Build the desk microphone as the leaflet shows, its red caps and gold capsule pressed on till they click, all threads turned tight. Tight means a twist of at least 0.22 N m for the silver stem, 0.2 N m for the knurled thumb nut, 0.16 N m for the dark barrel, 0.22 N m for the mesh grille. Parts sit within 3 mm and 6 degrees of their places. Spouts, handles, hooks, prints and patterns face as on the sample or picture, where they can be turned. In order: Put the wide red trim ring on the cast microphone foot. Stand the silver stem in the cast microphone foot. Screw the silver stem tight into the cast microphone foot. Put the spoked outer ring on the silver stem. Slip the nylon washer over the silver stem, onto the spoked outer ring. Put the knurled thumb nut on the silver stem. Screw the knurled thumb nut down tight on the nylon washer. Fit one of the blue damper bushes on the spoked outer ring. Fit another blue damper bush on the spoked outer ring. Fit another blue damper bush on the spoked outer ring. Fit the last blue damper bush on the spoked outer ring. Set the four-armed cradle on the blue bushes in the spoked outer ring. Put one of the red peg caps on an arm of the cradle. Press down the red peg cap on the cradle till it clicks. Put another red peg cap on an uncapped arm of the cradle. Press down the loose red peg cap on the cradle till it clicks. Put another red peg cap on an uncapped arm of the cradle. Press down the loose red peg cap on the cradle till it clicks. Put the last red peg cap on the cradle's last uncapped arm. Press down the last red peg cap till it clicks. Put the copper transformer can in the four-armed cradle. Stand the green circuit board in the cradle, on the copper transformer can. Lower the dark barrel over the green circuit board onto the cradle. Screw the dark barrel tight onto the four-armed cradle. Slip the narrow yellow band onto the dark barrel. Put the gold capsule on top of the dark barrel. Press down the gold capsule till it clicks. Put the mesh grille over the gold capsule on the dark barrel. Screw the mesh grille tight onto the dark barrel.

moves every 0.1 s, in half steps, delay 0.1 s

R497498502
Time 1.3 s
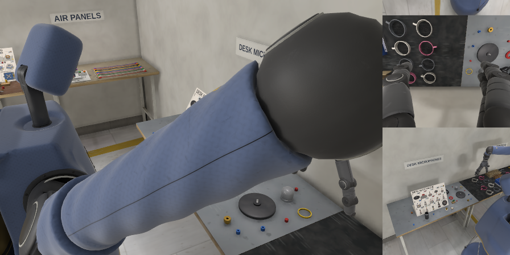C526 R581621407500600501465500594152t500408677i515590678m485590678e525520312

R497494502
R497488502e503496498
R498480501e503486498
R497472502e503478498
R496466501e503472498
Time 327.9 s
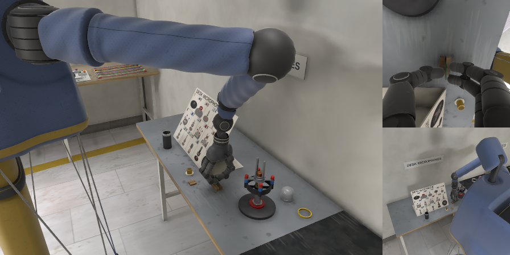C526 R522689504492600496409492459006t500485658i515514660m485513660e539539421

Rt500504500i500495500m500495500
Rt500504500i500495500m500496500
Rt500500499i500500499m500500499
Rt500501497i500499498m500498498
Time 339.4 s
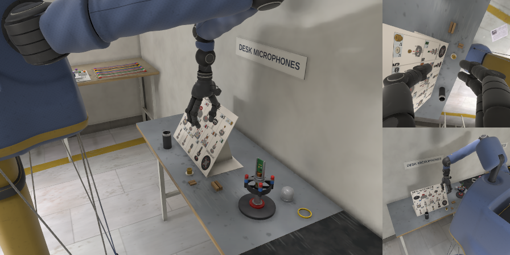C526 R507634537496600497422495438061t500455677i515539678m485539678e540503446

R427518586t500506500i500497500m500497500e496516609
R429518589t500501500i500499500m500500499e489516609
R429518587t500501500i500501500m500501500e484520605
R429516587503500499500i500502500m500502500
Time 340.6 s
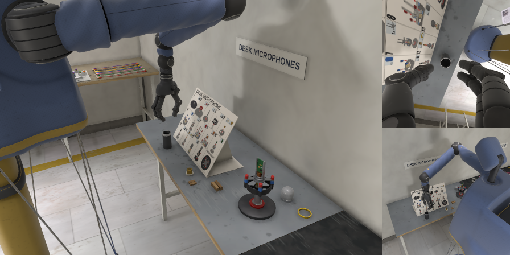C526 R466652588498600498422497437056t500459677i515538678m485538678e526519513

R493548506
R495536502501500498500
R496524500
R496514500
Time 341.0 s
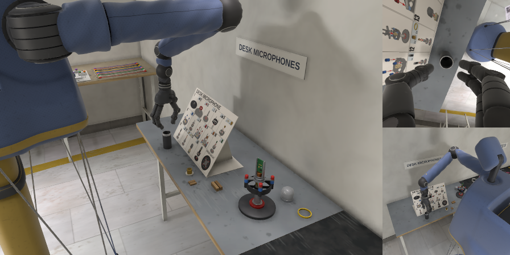C526 R464663591498600498422497438056t500459677i515538678m485538678e524527517

R497508501
R497504501
hold
hold
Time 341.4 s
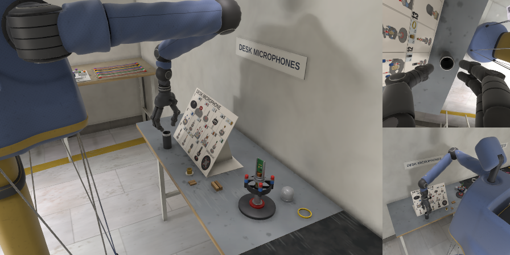C526 R464666591499600498422498438056t500459677i515538678m485538678e524529518

hold
R498504499
R496514499
R496526499e500518504
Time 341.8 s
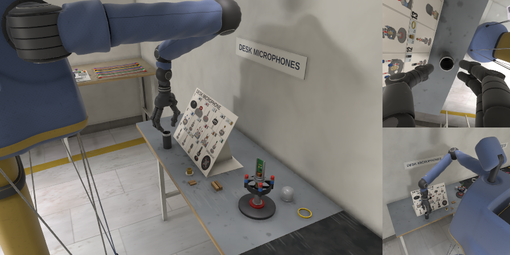C526 R464667591499600498422498438056t500459677i515538678m485538678e524530518

R496536499e496524505
R498542499e497532503
R498544499e497534503
R496536499
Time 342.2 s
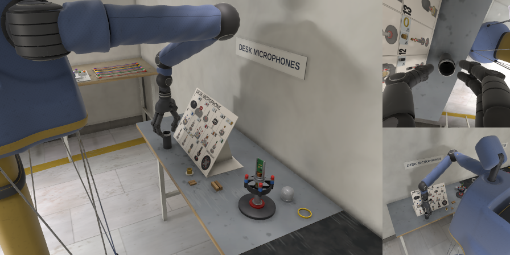C526 R464675590499600498422498438056t500459677i515538678m485538678e523534519

R497522501
R497514501
R497508501
hold
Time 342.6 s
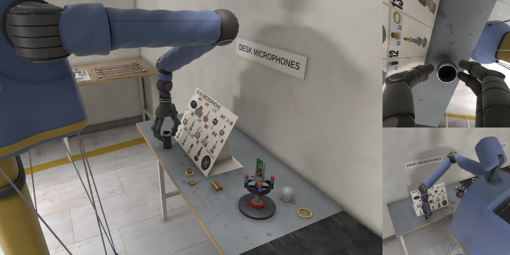C526 R464680591499600498422498438056t500459677i515538678m485538678e522539519

hold
Rt500504500i500496500m500496500
Rt500512500i500488500m500489500
Rt500501500i500499500m500499500
Rt500505499i500497500m500497500
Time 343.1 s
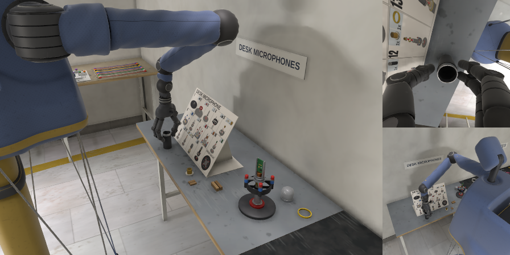C526 R464680591499600498422498438048t500464677i515534678m485534678e522539519

Rt500504500i500497500m500497500
Rt500505500
Rt500504500i500495500m500495500
Rt500503499i500498499m500499499
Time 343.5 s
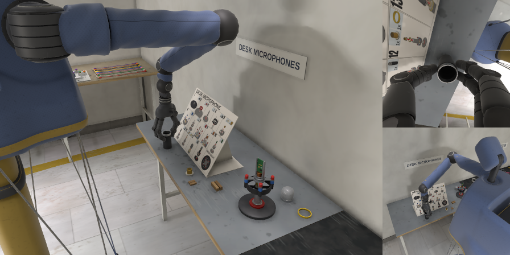C526 R464680591499600498422498438039t500469677i515530678m485530678e522539519

Rt500508498i500495499m500495499
Rt500512496i500491497m500492498
Rt500512496
Rt500512496i500489497m500490497
Rm500490498
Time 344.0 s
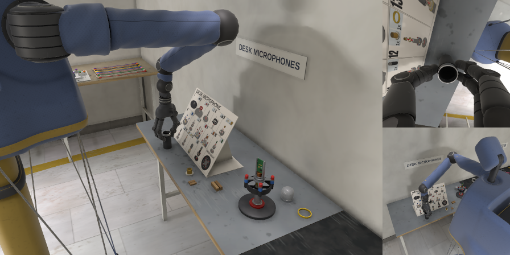C526 R464680591499600498422498438035t500471676i515529678m485529678e522539519

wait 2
R498490499500498500500
R500480496500494500500
R510468485500488500500
R521462472500484500500
